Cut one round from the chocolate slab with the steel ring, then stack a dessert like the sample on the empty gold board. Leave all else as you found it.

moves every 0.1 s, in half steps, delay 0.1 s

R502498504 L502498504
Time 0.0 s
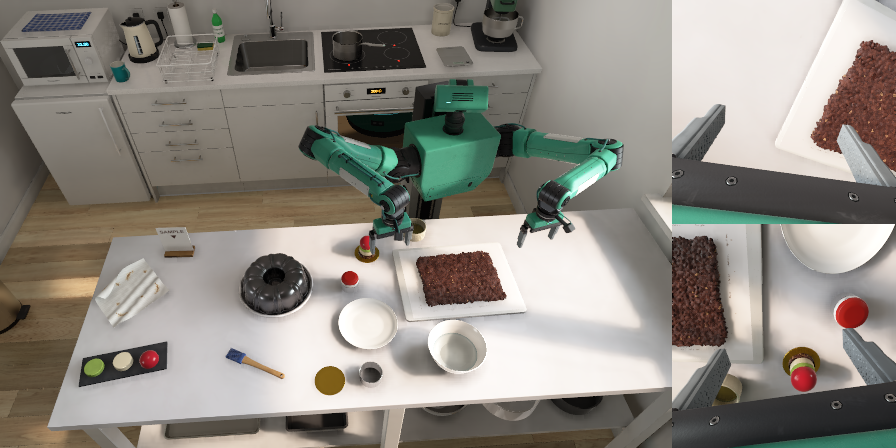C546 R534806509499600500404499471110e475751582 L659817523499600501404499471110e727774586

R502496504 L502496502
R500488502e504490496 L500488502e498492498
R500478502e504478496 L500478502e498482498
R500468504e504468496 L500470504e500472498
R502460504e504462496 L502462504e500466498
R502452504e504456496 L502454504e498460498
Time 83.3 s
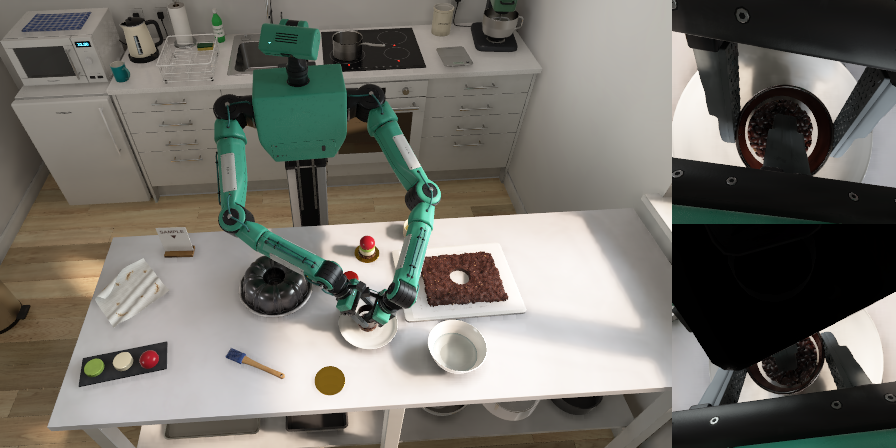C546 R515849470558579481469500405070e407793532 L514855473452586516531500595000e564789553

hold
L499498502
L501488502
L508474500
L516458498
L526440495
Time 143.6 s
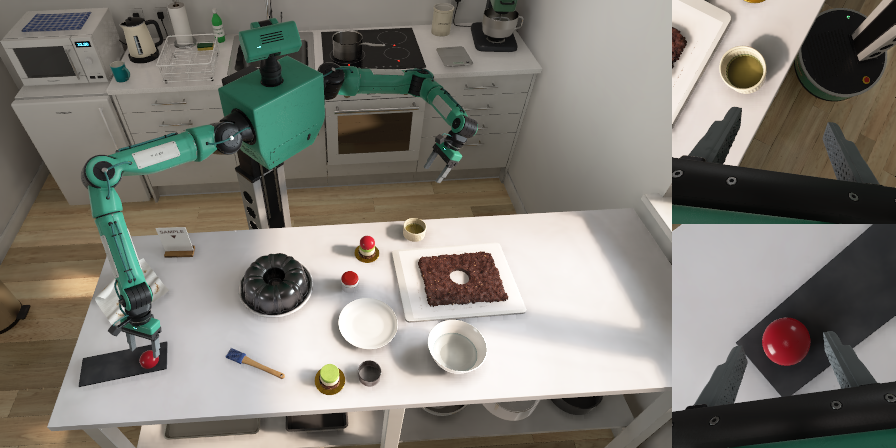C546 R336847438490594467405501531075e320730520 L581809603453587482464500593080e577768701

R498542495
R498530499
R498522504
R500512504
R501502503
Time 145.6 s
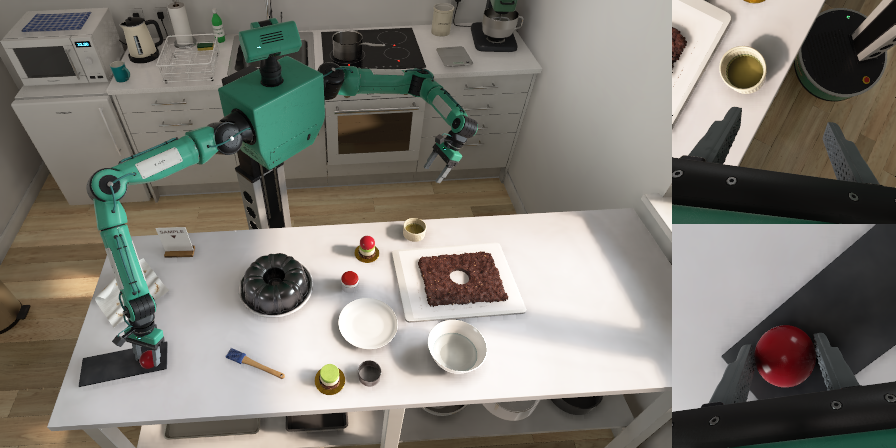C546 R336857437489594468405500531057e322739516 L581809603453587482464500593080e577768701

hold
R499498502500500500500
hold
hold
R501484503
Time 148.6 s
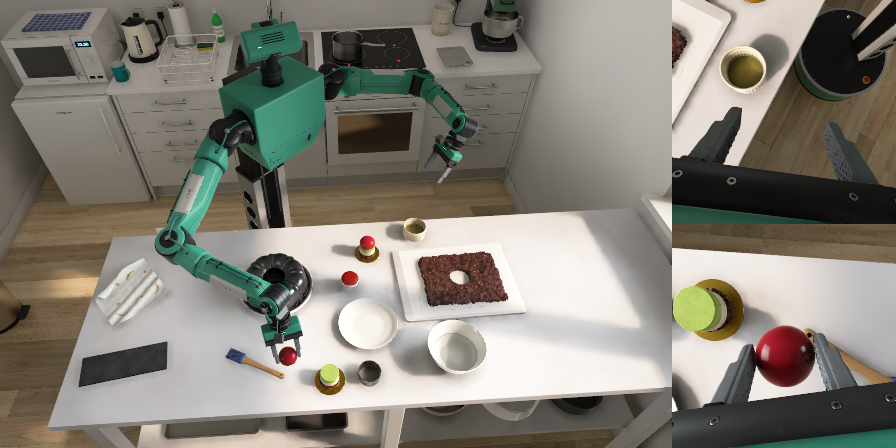C546 R455836426511594468405500469055e367779493 L581809603453587482464500593080e577768701

R605492494498484499500e600508487
R594492495498486499500
R569494498498490499500
R539498500500492500500
R516496498
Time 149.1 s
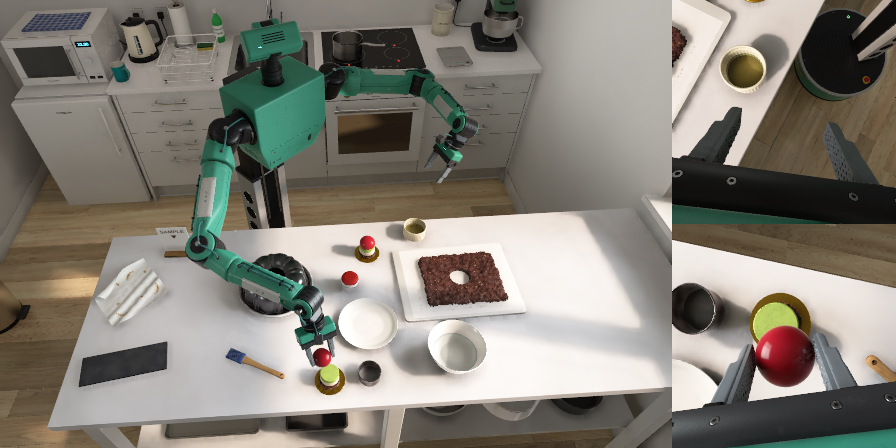C546 R479835424515594469410500457055e390782491 L581809603453586482464500593080e577767701

hold
R499498502
hold
R499500502
R501504498
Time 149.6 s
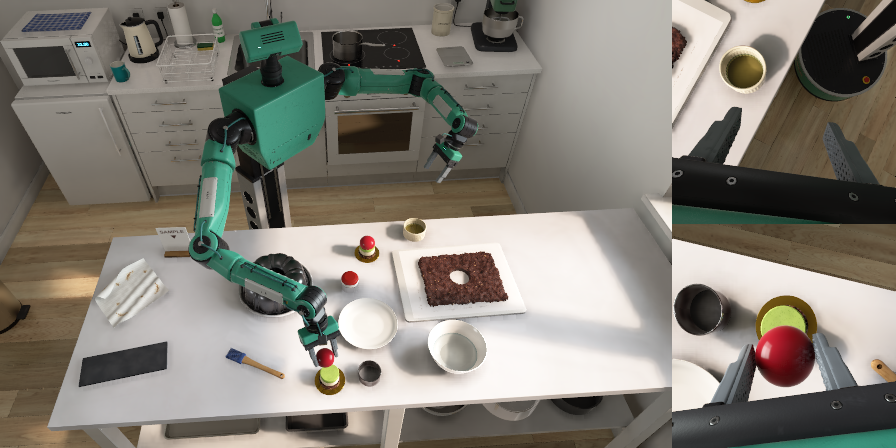C546 R480835424515594469410500456055e393782490 L581809603453587482464500593080e577767701

R503512493
R506522485
R509532480
R510534483
R507530490
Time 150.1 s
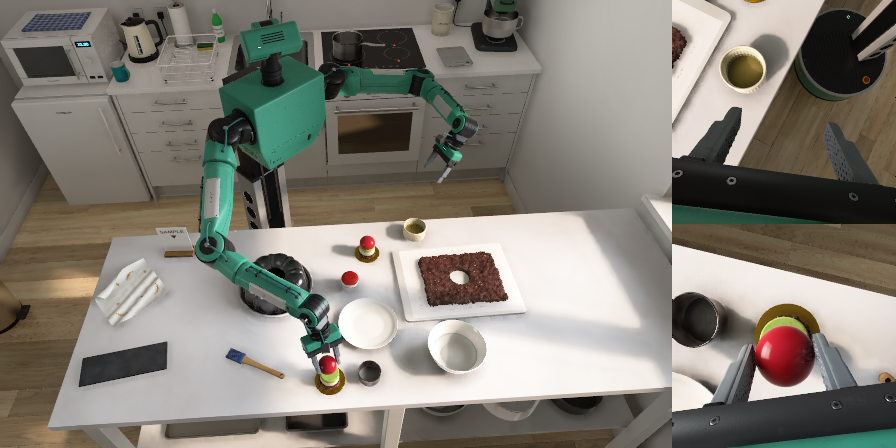C546 R482841420515594470410500456055e397783491 L581809603453587482464500593080e577767701

R502524496
R498516499
R497508501
hold
hold
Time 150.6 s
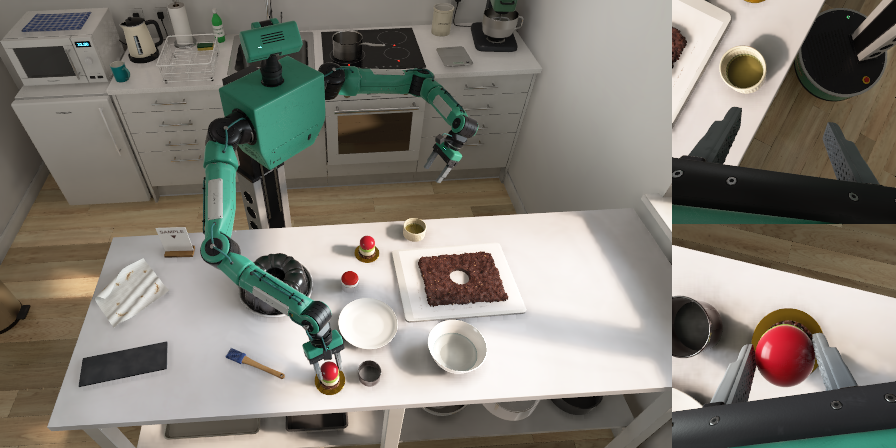C546 R483846419515594470410500456055e401785492 L581809603453587482464500593080e577767701

hold
hold
hold
R496496500
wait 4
R499502502
R499504502
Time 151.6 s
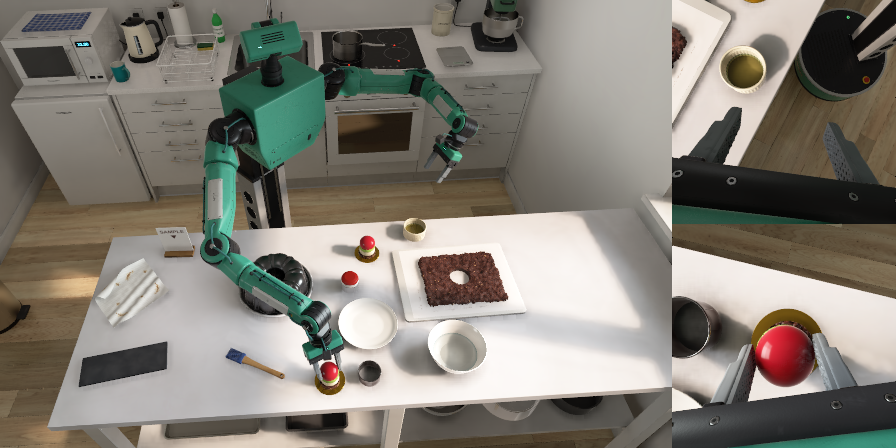C546 R483846419515594470410500456055e401786492 L581809603453587482464500593080e577767701

R497504503
R497504503
R497498501
hold
hold
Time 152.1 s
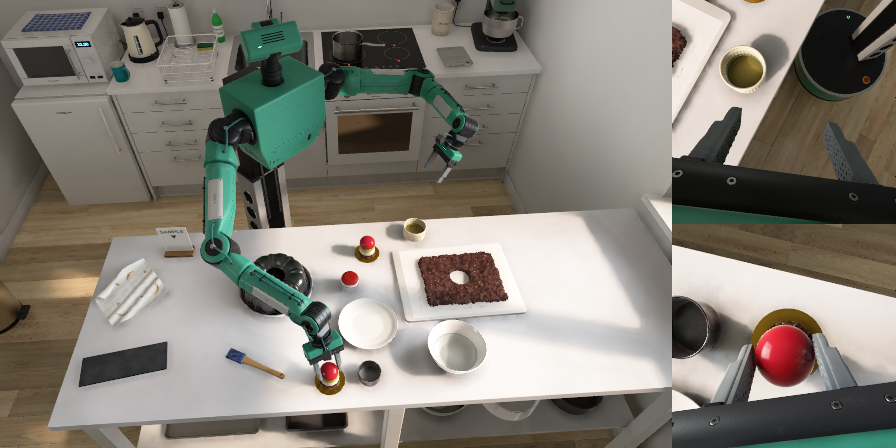C546 R483847419515594469410500456055e401786492 L581809603453587482464500593080e577768701

hold
hold
hold
R499498502500500500525
hold
R497498501
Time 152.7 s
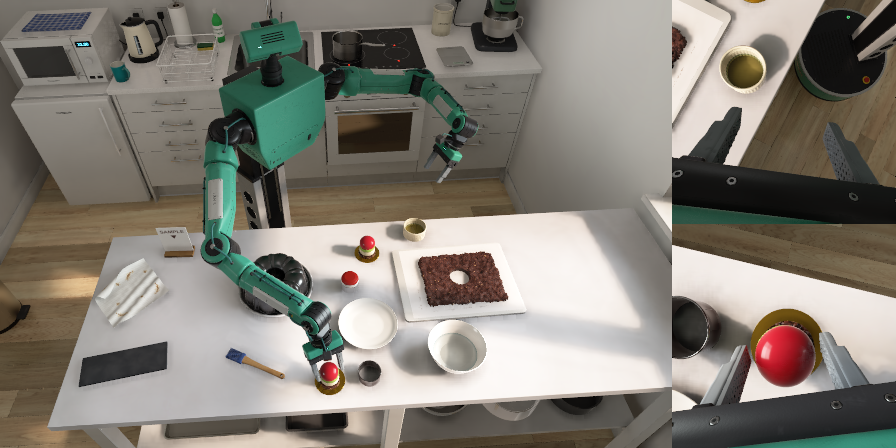C546 R483847419515594470410500456078e401786492 L581809603453587482464500593080e577768701

hold
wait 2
R498488504
R498474504
R497452501
R496434505
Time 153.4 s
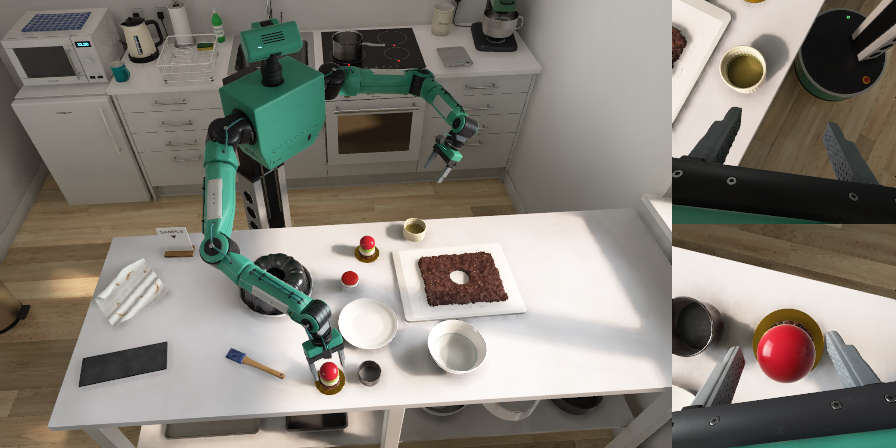C546 R483843419515594469410500456080e400785492 L581809603453587482464500593080e577767701

R488420517498502499500
R484416532
R470430553
R462446571
R458458580502500501500e436486500
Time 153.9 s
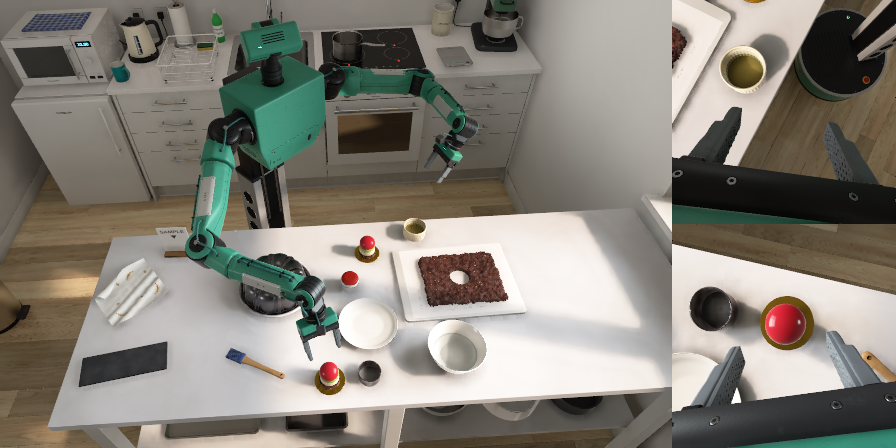C546 R478824427515594468410500457080e391780490 L581809603453586482464500593080e577767701

R458462580e440484502
R462468575e448486503
R467472564
R476478549
R484488530
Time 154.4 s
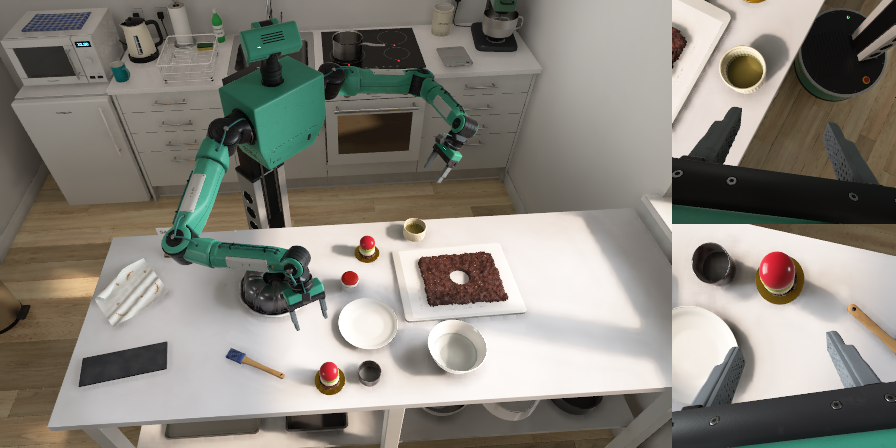C546 R469815445515594468410500457080e374776491 L581809603453586482464500593080e577768701

R491496516
hold
hold
hold
hold
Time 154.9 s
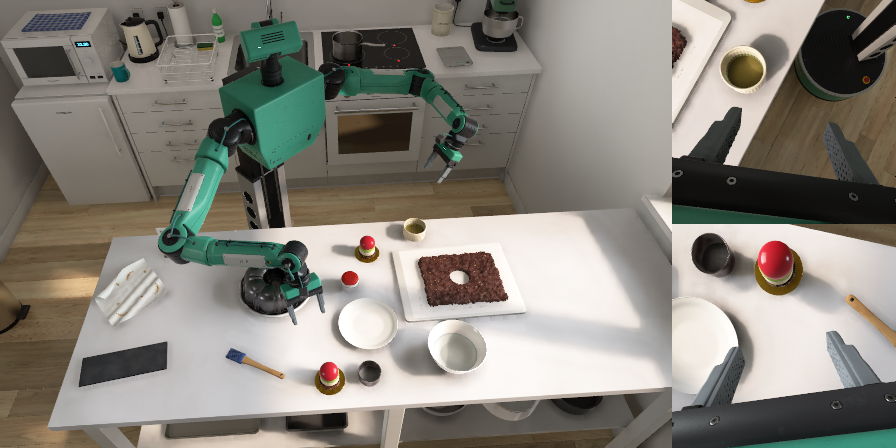C546 R468814448515594469410500457080e371775491 L581809603453587482464500593080e577768701

hold
hold
hold
hold
hold
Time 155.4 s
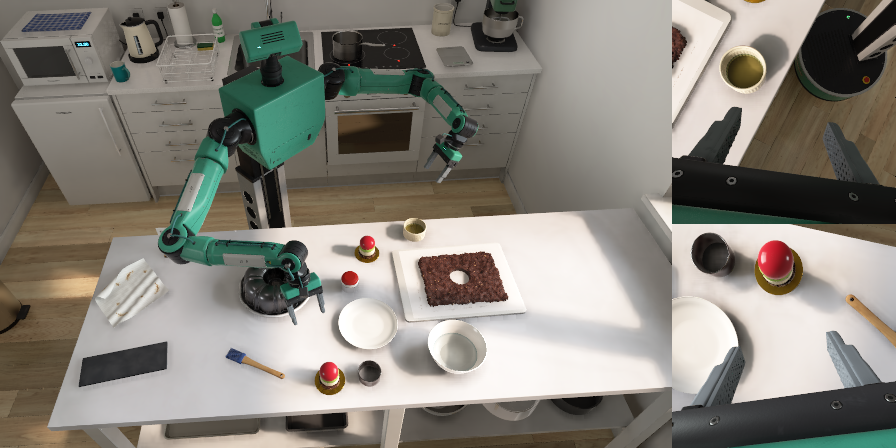C546 R468814448515594469410500457080e372775491 L581809603453587482464500593080e577768701

done
